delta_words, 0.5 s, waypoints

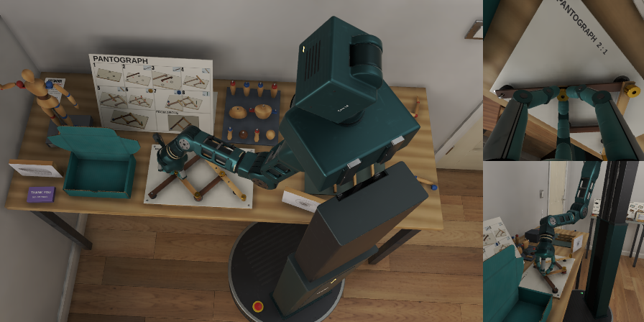R -232 1478 615, 0 100 0, 99 0 15, 14, tips 0 -16 152, 12 7 151, -14 8 152. Base. Camera 2328, 0 92 40, 100 0 0

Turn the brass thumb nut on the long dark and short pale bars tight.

R left 1 cw 12 close 14t500516492i483491490m520488487 B500500500
